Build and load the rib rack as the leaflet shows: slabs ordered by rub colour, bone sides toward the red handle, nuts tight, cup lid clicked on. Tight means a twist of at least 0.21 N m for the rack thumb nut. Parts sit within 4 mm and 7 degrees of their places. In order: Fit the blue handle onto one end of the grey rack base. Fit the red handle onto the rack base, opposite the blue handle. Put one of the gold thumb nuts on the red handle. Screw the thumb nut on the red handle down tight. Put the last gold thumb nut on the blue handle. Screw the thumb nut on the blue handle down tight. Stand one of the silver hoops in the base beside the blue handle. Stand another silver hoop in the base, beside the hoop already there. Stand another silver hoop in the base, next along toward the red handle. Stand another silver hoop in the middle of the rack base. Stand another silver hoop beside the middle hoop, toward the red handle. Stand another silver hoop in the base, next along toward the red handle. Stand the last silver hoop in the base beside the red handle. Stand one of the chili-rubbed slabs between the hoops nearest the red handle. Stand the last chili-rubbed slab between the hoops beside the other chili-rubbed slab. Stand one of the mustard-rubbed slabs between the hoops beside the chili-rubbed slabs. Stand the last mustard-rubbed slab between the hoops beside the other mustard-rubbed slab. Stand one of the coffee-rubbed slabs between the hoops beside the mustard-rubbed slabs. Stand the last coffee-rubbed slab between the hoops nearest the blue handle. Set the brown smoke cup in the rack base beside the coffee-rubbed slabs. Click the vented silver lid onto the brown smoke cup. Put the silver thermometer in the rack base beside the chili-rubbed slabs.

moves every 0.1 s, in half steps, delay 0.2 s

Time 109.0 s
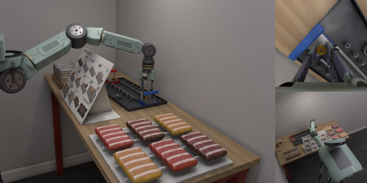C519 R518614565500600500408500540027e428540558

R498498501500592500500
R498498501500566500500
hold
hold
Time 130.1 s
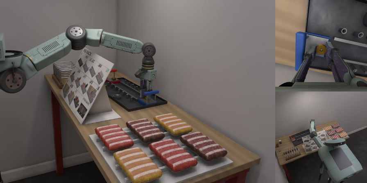C519 R518613565501600500431501572027e428539558

Re510476469
R498498501
hold
hold
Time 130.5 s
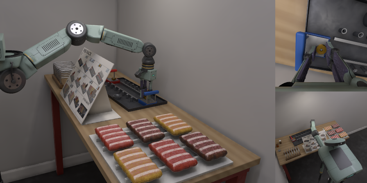C519 R518613565501600500431501572027e430534552

R498498501502508500500
R498498501502536500500
R498498501502552500500
R500498502501536502500
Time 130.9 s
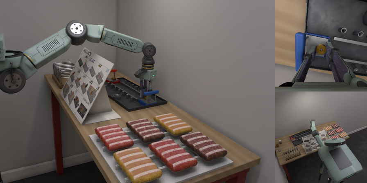C519 R518613565501600500439501579027e429534553

hold
hold
R498498501500500500510
R498498501500500500508
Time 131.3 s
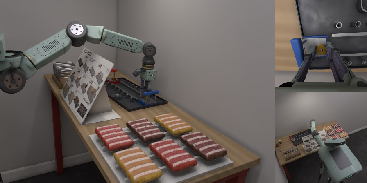C519 R518613565500600500452500588027e429536554

hold
hold
R502502499502498500500
R502500500500472500500
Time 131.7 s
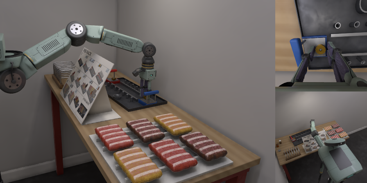C519 R517613566500600500452500588035e429535554

R500500500500434500500
R500500500500412500500
R500500498500406500500
R500500502500406500500
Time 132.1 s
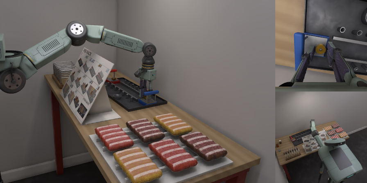C519 R517613565500600500422500562035e430535552

R500500500500406500500
R500500500500406500500
R500500500500402500500
R500500500500404500500
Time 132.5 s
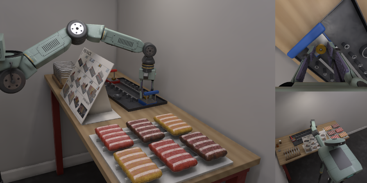C519 R517613565500600500400500498035e430533550

R500500500500404500500
R500498500500404500500
R500498500500404500500
R500500500500406500500
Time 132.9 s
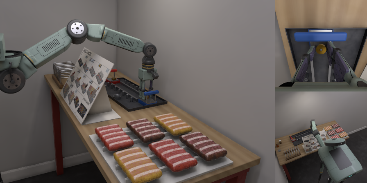C519 R517613566500600500425500434035e431533549

R500500500500404500500
R500500500500404500500
R500500500500404500500
R500500500500404500500
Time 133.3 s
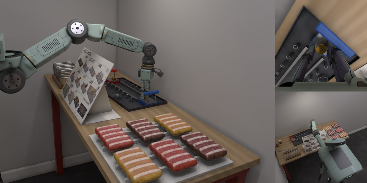C519 R517613566500600500485500401035e431533549

R500500500500404500500
R500500500500406500500
R500500498500404500500
R500500500500404500500
